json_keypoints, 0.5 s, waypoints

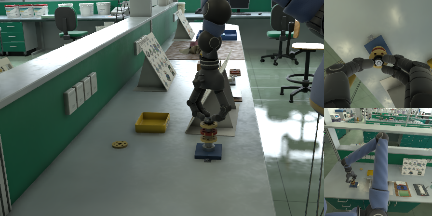R 584 -23 125, 0 1 -100, 64 -77 -1, 19, tips 0 -21 159, 15 20 161, -15 20 160. Camera 898 1280 590, -11 -95 -30, -99 12 -3
{"arm": {"points": [584.8, -24.1, 244.6, 572.0, -8.3, 124.8, 596.8, -38.3, 124.5], "thumb": [0.0, -21.4, 158.7], "index": [15.2, 20.1, 160.6], "middle": [-15.2, 20.0, 159.9]}}

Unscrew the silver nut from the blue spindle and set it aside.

{"arm": {"points": [587.3, -25.6, 244.5, 592.0, -5.7, 124.6, 581.5, -43.6, 124.4], "thumb": [0.0, -21.9, 159.0], "index": [15.2, 20.2, 160.5], "middle": [-15.2, 19.9, 160.0]}}
